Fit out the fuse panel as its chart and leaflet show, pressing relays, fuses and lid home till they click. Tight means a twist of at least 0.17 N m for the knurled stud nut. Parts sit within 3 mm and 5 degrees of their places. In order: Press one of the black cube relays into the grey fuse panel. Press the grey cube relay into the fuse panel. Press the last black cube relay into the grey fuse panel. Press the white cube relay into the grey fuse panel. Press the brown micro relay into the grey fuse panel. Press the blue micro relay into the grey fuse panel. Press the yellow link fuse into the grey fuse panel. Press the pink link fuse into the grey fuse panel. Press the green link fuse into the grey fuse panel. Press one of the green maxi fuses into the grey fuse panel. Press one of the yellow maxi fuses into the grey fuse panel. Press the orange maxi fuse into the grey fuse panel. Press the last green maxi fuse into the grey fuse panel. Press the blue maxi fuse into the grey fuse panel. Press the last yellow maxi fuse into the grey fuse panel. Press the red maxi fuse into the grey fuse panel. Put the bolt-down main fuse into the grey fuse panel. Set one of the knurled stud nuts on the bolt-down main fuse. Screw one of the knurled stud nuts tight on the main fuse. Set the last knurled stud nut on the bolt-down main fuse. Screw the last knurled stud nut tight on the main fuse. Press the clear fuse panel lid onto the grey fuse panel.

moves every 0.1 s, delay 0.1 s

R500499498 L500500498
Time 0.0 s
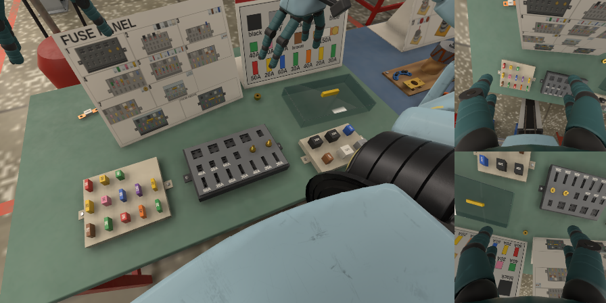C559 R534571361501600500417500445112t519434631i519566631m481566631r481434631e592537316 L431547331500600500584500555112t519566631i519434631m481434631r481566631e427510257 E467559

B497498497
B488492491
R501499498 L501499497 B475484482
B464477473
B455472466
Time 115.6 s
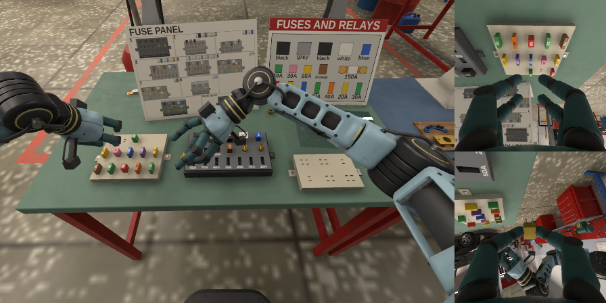C552 R473592321419545462532478408013t518485631i519514630m481551633r481449633e578578296 L421597339499587550400500498024t519520631i519480631m481480631r481520631e372557253 E500552

R526474489495508533500
R532475493497510531500
R535477495499511529500
R538485496500512526500
R539495497502513523500
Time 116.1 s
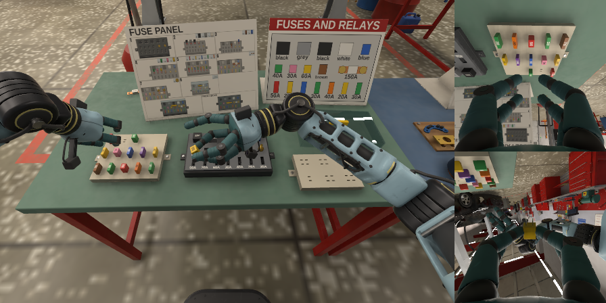C552 R484582319404507473526487404013t518485631i519514630m481551633r481449633e592590281 L421597339499587550400500498024t519520631i519480631m481480631r481520631e372557253 E500552

R539507497502513520500
R537516497503513517500
R535520497503512514500
R532521497504511512500
R529519496503510509500
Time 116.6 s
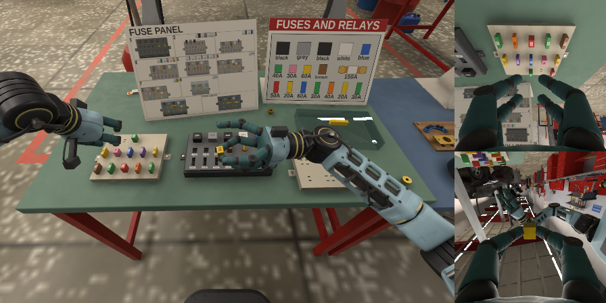C552 R499586318402486489511495401013t518485631i519514630m481551633r481449633e600598264 L421597339499587550400500498024t519520631i519480631m481480631r481520631e372557254 E500552

R524517496503509507500
R517511497502506505500
R509506498
hold
hold
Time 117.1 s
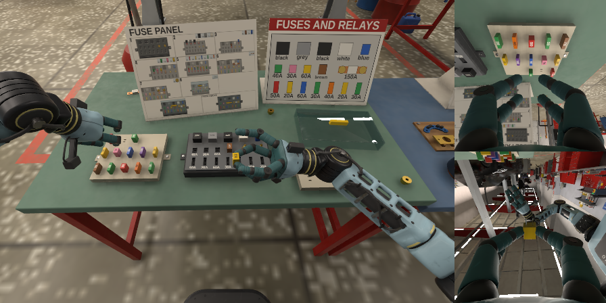C552 R505590318402479497503499400013t518485631i519514630m481551633r481449633e601601256 L421597339499587550400500498024t519520631i519480631m481480631r481520631e372557254 E500552

hold
hold
Le499496501
Le499492501
Re500501500 Le499488500
hold
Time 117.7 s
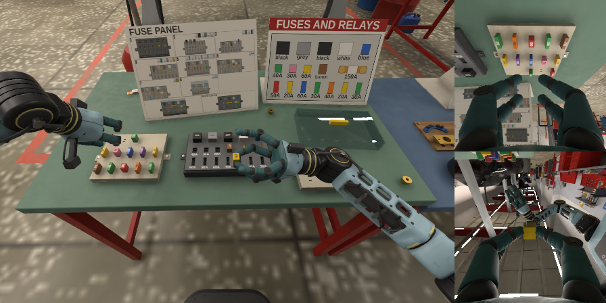C552 R505590318402479497503499400013t518485631i519514630m481551633r481449633e601601256 L421597339499587550400500498024t519520631i519480631m481480631r481520631e372555254 E500552

Re499501500 Le500488500
Le501488499
Re498500500 Le500486500
Re502498502 Le500486500
Le501487500
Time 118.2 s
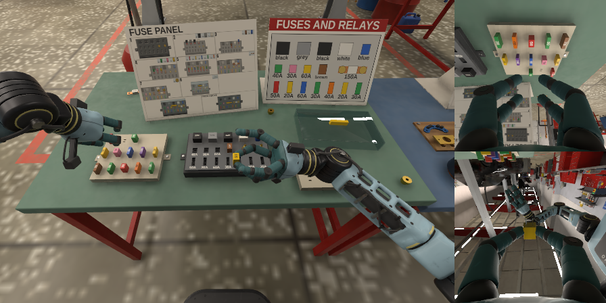C552 R505591318402479497503499400013t518485631i519514630m481551633r481449633e601601256 L421597339499587550400500498024t519520631i519480631m481480631r481520631e372550253 E500552

Le502486501
Le502485501
Le502481500
L500497498
L500486498
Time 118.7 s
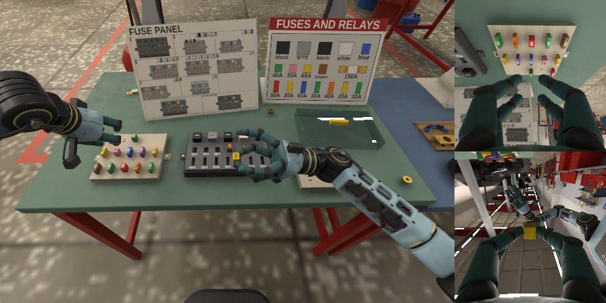C552 R505590318402479497503499400013t518485631i519514630m481551633r481449633e602600256 L421597339499586550400500498024t519520631i519480631m481480631r481520631e372544253 E500552

L500473498
L503457499e503484501
L510449497
L527454494
L546467489
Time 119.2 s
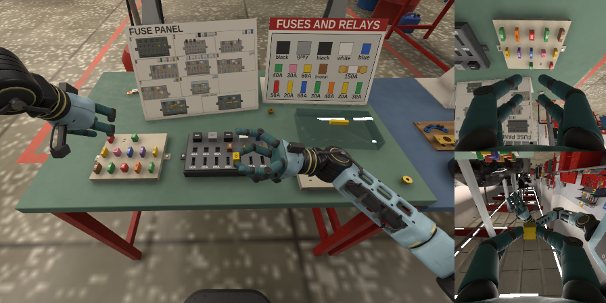C552 R505590318402479497503499400013t518485631i519514630m481551633r481449633e602600256 L422584339499587550400500498024t519520631i519480631m481480631r481520631e374538254 E500552

L561483486
L568492485e528459534
L571498484e534459536
L569499484e539461536
L561501485e538469532
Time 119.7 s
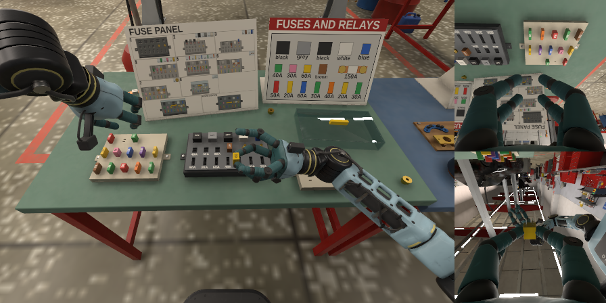C552 R505590318402479497503499400013t518485631i519514630m481551633r481449633e602600256 L449577333498586550400499497024t519520631i519480631m481480631r481520631e385522266 E500552

L554501486499502499500e542461520
L548502486e565429493
L545500488e592409468
L549498488501499499500e610414457
L556496489e609440461
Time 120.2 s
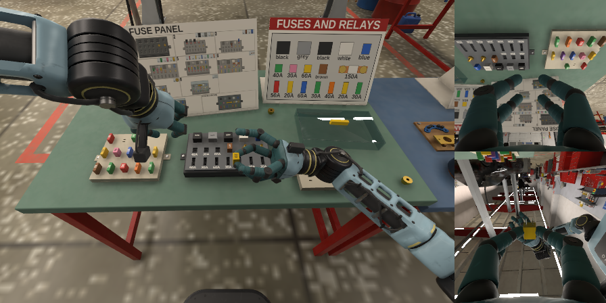C552 R505590318402479497504499400013t518485631i519514630m481551633r481449633e602600256 L468578328499587549400499500024t519520631i519480631m481480631r481520631e413496264 E500552

L564497488e599467472
L566499487e584485481
R499500500 L565501487e571496487
L557504487e558501490
L543508489e546504492
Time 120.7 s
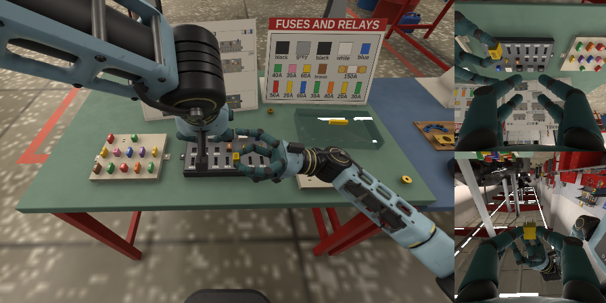C552 R505590318402479497503499400013t518485631i519514630m481551633r481449633e601600256 L492578324498587550400499497024t519520631i519480631m481480631r481520631e446487256 E500552

L528510492e532505495
Le518504498
L505504498
hold
hold
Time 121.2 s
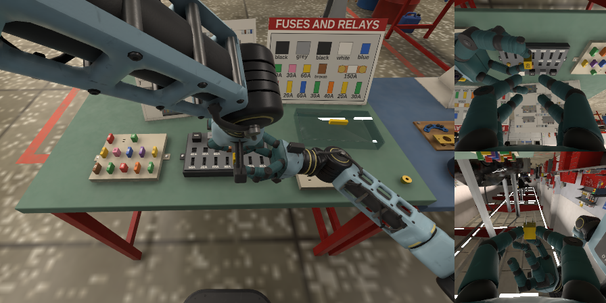C552 R505590318402479497503499400013t518485631i519514630m481551633r481449633e601600256 L501580322499587550400500498024t519520631i519480631m481480631r481520631e454488254 E500552

hold
hold
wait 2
L497499499
hold
hold
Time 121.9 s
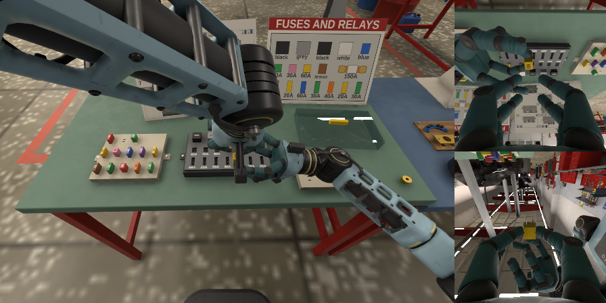C552 R505590318402479497503499400013t518485631i519514630m481551633r481449633e601600256 L501580322499587550400500498024t519520631i519480631m481480631r481520631e454488254 E500552

hold
L499500499
hold
L499501499
L499506498
L500513498e514503497
L500517498e520504496
L500518498e521505495
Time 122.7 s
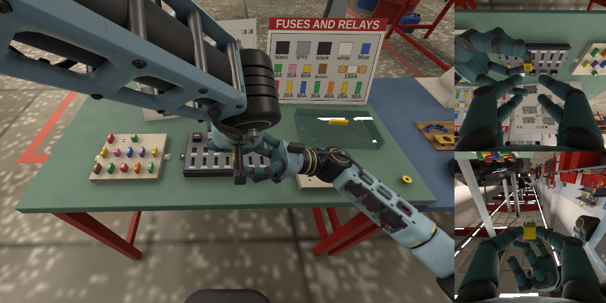C552 R505590318402479497503499400013t518485631i519514630m481551633r481449633e601600256 L501584322499587550400500498024t519520631i519480631m481480631r481520631e457489253 E500552

L500515498e517505497
L499512499e512505499
L499508499e508503500
hold
L499502499
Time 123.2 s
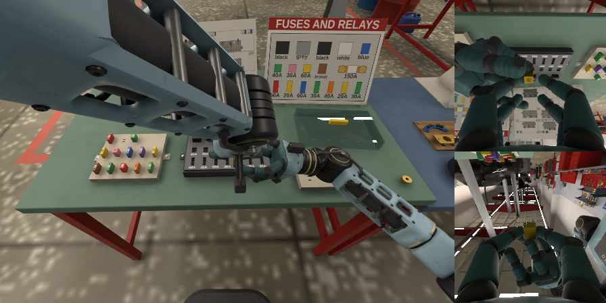C552 R505590318402479497503499400013t518485631i519514630m481551633r481449633e601600256 L501588322499587550400500498024t519520631i519480631m481480631r481520631e462490252 E500552

hold
hold
hold
Lt500495500i500505500m500505500r500496500
hold
Li500505500m500505500r500495500
